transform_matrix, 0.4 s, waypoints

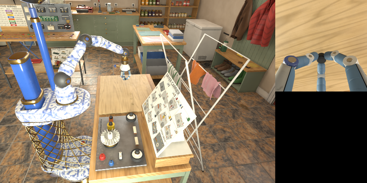R 525 265 66, 0 1 -100, 74 68 1, 16, tips 0 -15 146, 14 8 146, -14 9 146. Base. Camera 389 -1097 837, 16 82 -56, 99 -16 4
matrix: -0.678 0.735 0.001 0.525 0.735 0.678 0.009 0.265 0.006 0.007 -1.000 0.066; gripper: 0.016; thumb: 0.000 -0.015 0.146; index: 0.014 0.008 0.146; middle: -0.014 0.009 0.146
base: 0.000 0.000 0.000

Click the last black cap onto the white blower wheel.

matrix: -0.665 0.747 -0.002 0.498 0.747 0.665 0.006 0.148 0.005 0.002 -1.000 0.082; gripper: 0.002; thumb: 0.000 -0.007 0.142; index: 0.004 0.003 0.141; middle: -0.005 0.003 0.142
